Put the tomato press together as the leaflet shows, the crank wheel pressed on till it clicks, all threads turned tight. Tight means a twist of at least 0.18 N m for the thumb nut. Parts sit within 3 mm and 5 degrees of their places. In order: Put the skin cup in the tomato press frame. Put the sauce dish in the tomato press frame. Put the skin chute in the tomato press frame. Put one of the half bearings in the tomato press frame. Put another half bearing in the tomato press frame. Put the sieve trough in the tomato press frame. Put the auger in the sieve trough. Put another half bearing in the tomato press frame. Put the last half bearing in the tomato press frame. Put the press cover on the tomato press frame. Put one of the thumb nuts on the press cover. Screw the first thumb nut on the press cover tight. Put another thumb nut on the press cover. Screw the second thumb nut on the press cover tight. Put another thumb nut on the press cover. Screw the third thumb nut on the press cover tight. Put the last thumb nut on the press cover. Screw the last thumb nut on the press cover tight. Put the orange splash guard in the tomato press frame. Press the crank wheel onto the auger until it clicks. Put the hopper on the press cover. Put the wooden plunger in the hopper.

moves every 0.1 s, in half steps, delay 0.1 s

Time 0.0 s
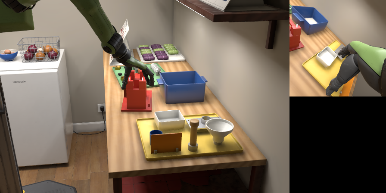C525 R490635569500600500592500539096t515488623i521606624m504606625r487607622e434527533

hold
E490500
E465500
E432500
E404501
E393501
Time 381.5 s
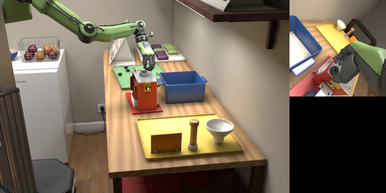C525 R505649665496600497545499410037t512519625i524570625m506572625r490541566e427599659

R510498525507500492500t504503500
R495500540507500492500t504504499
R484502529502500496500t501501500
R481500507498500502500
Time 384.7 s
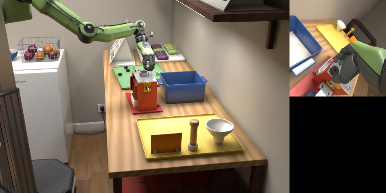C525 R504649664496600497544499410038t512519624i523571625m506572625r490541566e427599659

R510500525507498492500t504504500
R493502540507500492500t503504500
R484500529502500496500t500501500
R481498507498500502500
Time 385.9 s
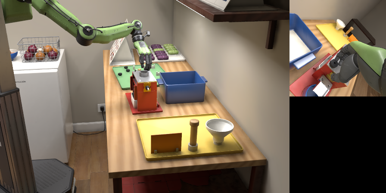C525 R499649666495600494544497410034t515522624i524573626m506569625r490541566e424602657

R520498496500490502500i499495499
R524498504502482500500i500499500
R516500505500478502500i500501500
R506500502496478504500
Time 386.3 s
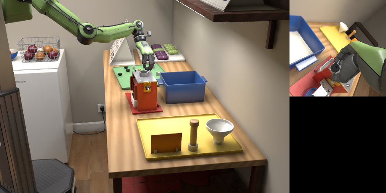C525 R503649667494600494553498415034t515522624i524570625m506571625r490541566e425600657

hold
Ri500501500
R500500502500500500500
hold
Rt500504500i500496500m500497500
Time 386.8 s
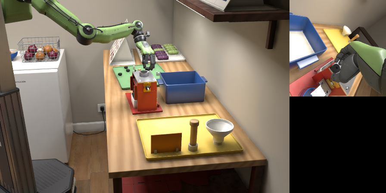C525 R503649667493599492558497419035t515522624i524572625m506571625r490541566e425601656

Rt500505500i500495500m500496500
Ri500495500
Rt500504500i500495500m500496500
Rt500504500i500495500m500496500
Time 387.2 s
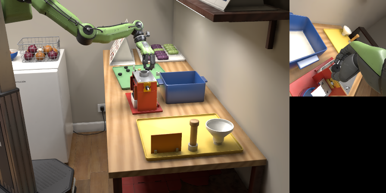C525 R503649667493599492558497419026t515526624i524567625m506568625r490541566e425601656

Rt500504500i500495500m500496500
Rt500504500i500497500m500501500
Rt500504499i500497499m500498499
Rt501514496i499493498m499493498r500500498
Rt502522492i498488496m499489496r500500497
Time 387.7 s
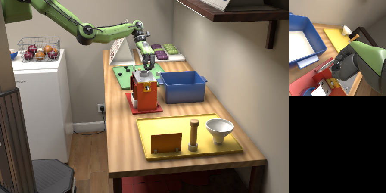C525 R503649667493599492558497419019t516530624i524563626m506565625r490541566e425601656

R500500500500502500500t501517494i498490497m499491497
R498498500504514496500t501518494i498490497m500491497r500500497
R498498498507526492500t501518494r500500497
R498498498509532493500t501519494i499489497m500490497
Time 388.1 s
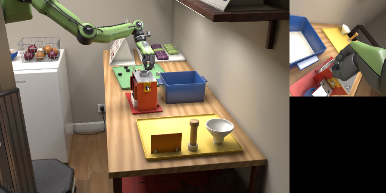C525 R503649667495600495550498414018t515531624i523562625m506564625r490541562e425600657

R498498500509534493500m500490496r500500497
R498498500509536493500t502520493i498489496
R498500500507536492500t502521493r500501497
R498500500507534492500
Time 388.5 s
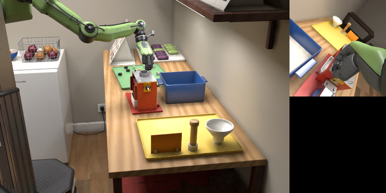C525 R503649666500600501527501404017t515530624i524561625m507564625r490541559e427599661

R498498500507536492500t503522492r500501498
R498498500506536494500t503523492m499490496r500501498
R498498500506536494500t503525491i498488496m499489496
R498498502504536494500r499501499
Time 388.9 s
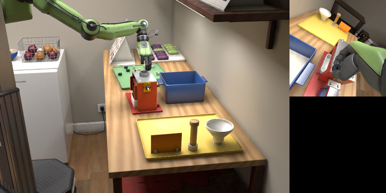C525 R503649666505600505501505400017t515530624i523561625m506564624r490542556e429596665

R498498502504532494500t503526489
R498498502502520496500t503526490i498487495
R498498502502508500500
hold
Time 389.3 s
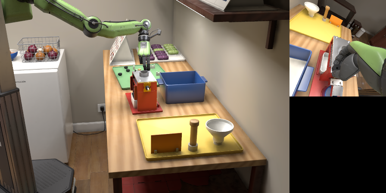C525 R503649666509599505485506401017t516530624i523562625m506563624r489543556e431593668

R500498502
hold
Rt501520493i499490497m500492498
Rt500507498i500497499m500497499
Rt500499500i500501500m500501500
Rt500498500i499502500m500502500
Rt500497500i499503500m500503500
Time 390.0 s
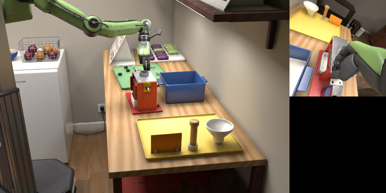C525 R502648666508600505485507401020t516528625i524563625m506565624r489543556e431593668

Rt500496500i500504500m500504500
Rt499493500i500508500m500508501r500498504
Rt499495500r501499505
Rm500502501r501499505
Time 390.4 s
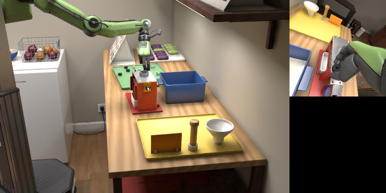C525 R503648666508600506485507401034t515522624i524571626m506572625r489541559e431593668

Ri500501500r500499506
R500500500500498500500m500499500r500499505
R500500500498486502500r500499504
R500500500496472504500
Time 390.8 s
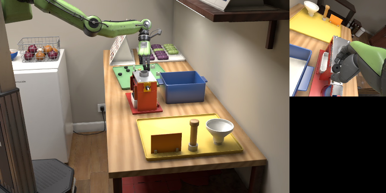C525 R503648666508600506487507401035t515522624i523572626m506572625r490540564e431594667

R500500500496464504500r500500501
R500500500494464504500
R500500502494464506500
R500500502493464508500
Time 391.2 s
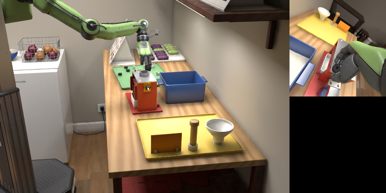C525 R502649666503600503515502401035t515521624i523572626m506572625r490540566e428598663

R502500502493466508500
R502500502493466508500
R502500502493466508500
R500500502493466508500
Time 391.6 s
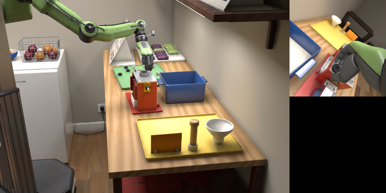C525 R503649666498600499536500407035t515521624i523572626m506572625r490540566e426599659

R500500502491466507500
R500500502491468507500
R502498502496480506500
R500498502498492502500
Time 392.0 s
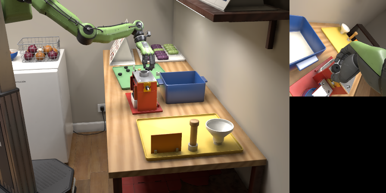C525 R502649666493599492557497418035t515521624i523572626m506572625r490540566e425601656

hold
hold
R500500500504516496500
R500500498509530493500
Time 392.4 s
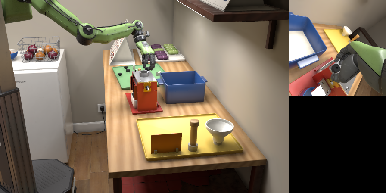C525 R502648667493599492558497419035t515521624i523572626m506572625r490540566e425601657

R500500498509534493500
R500500500509534493500
R498500500507534492500
R498500500507530492500
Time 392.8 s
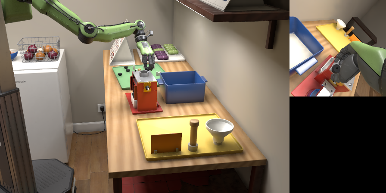C525 R503649667498600499536500407035t515521624i523572626m506572625r490540566e427599660

R501500508504508494500
R507498517502484498500
R508498521500470500500
R508498521498470500500
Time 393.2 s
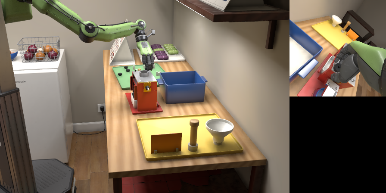C525 R504648669501600501537501407037t515521624i523572626m506574626r490540566e426599660

R499500510498482502500
R492500499496494504500m500496499
R484500495496500506500m500495499
R478500494496502506500m500494499
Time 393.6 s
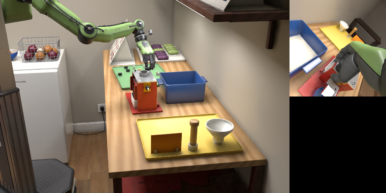C525 R504648670499600499545500411037t515521624i523572626m506575626r490540566e425600659

R479498492496502504500m500493499
R479498490494502506500m500492498
R478500494m500493498
R480500494496502506500
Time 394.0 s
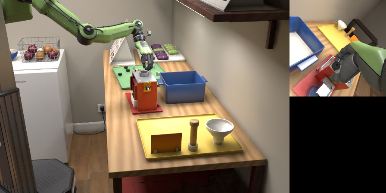C525 R500648668495600495544498410036t515521624i524575626m507570625r490540566e424601657

R500500480496502506500i499495499
R521500466i499494499m500503501
R528498478502500498500m500504501
R524498502504500494500i500501500
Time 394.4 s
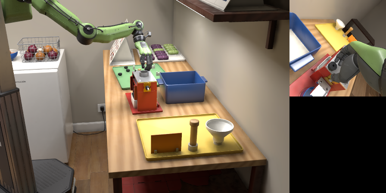C525 R502648663493600494544498410035t514520625i523570625m507570625r490540566e426599657

R523498510507498492500
R523500510507498492500t503503500
R510500525507500492500t502504499
R493500542507500492500
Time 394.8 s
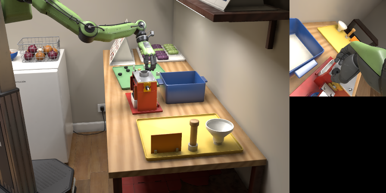C525 R506648667499600499545500411036t515521624i523572625m507571625r490540566e427599659

R484500529502500498500t500501500
R484500505498500502500
R482500495496500504500
R478500494496502506500m499496499
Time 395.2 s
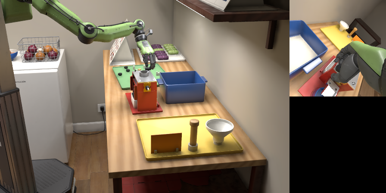C525 R504648670499600499545500411036t515522624i523572625m507575626r490540566e425600659

R477500492496502506500
R477500490494502506500m498494499
R478500494494502506500m499494499
R478500494496502506500i499497500m499495499
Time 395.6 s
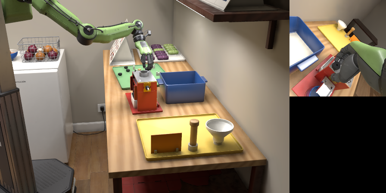C525 R500648668496600496544498410037t515522624i525576626m506572625r490540566e424601657

R493500491i499495500m501500500
R511500487500498502500i499494500m500502501
R523498494500490500500i499495500
R524500504500482500500i500499500m500502500
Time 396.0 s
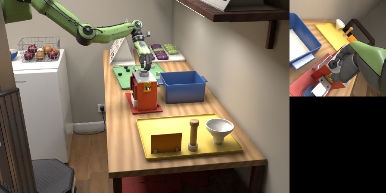C525 R500648666494600494545498411034t515522624i523571626m506571625r490540566e425601657

R515500507500478502500i500501500
R506500504496478504500
hold
hold
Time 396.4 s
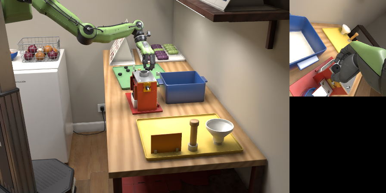C525 R503649667493599492558497419035t515522624i523571626m506572625r490540566e425601656

R500498500500500500500
hold
Rt500504500i500495500m500496500
Rt500505500i500494500m500495500
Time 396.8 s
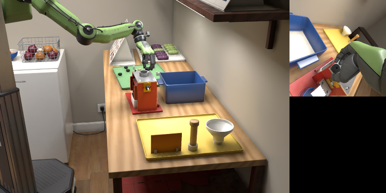C525 R503648667493599492558497419035t515522624i523571626m506572625r490540566e425601656

Rt500505500i500494500
Rt500505500i500494500m500495500
Rt500504500i500494500m500495500
Rt500504500i500496500
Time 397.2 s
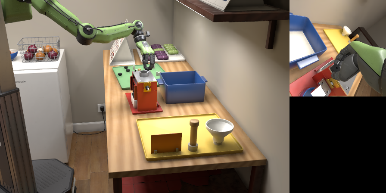C525 R503648667493599492558497419022t515528625i523564626m506566625r490540566e425601656

Rt500501500i500497499m500499500
Rt501511497i499493498m500496498r500500499
Rt502521493i498488496m500491496r500500497
Rt503528489i498485494m499488494
R500500502500502500500t502526490r500500497
R498500500504514496500t502526490i498484494m499487495r500500497
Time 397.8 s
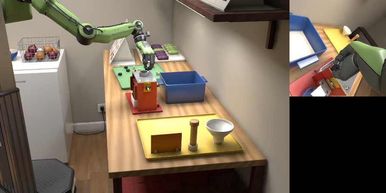C525 R503648667493599492558497419017t516531624i524562626m506564625r490540563e425601656

R498498500507526492500
R498498498509532493500i497485495r500500497
R498500498509534493500
R496500500507536492500m500487495r500501497
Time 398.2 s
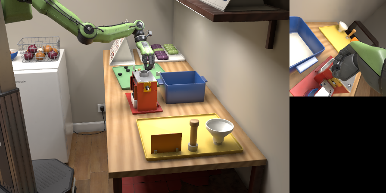C525 R503648667497600497542499409017t513531624i524561625m506564625r490540560e426599659

R496500500507536492500
R496500500507536492500
R496500500506536494500t506526490r500501498
R496500500506536494500
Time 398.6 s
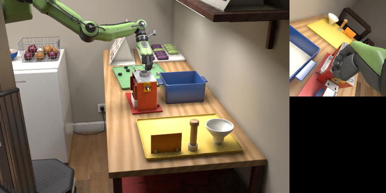C525 R503648666503600503517502402017t513530624i524561625m506564625r490541557e428597663

R496500502506536494500
R498500502506536494500
R498500502504534494500
R498500502502522496500t507527489r500501500
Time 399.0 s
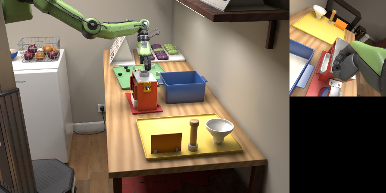C525 R503648666507600505492506401017t513530624i524560625m506564624r490542556e431594667

hold
hold
Rt506521493i498490497m499491497
Rt502507498i499497499m500497499
Rt500499500i500501500m500501500
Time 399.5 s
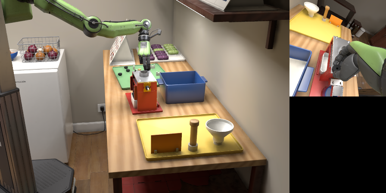C525 R503648666509599505485507401018t512530624i524560626m506564624r490543556e431593667

Rt500498500i500502500m500502500
Rt500497500i500503500m500503500
Rt500496500i500504500m500504500
Rt501493500i500510499m500509500r500498504
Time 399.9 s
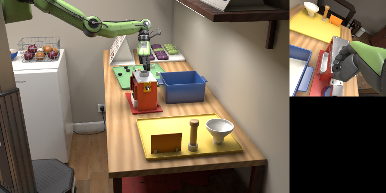C525 R503648666509599505485507401025t512526624i524564626m506568625r490543556e431593668

Rt502495500i499511499m500506500r500497506
Rt502497500i499506500m500502501r500498507
Rr500499506
R500498500500498502500t501500500i500498500r500500504
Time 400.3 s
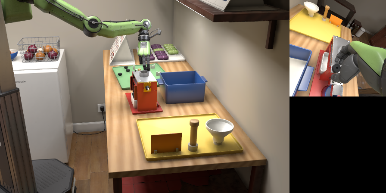C525 R503649666509599506485507401037t514521624i523573625m506573625r490540563e431593668

R500498500498486502500r500500503
R500500500496472504500
R500500500496466506500
R500498502496464506500
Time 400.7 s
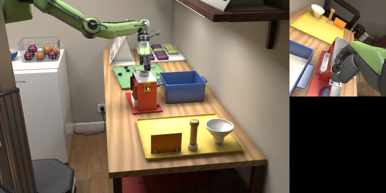C525 R502648666505600504502504400035t515521624i524572625m506572626r490540566e429596665

R502498502494464506500
R500500502494464506500
R500500502494464506500
R502500502493464508500
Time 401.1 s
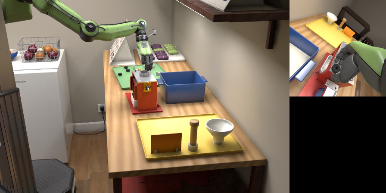C525 R502648667500600500531500405035t515521624i524572625m506572626r490540566e427599660

R502500502493466508500
R500500502493466508500
R500500502491466507500
R500500502491468507500
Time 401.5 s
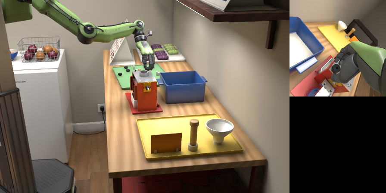C525 R502648667494600493553497416035t515521624i524572625m506572626r490540566e425600657

R502500502496480506500
hold
hold
hold
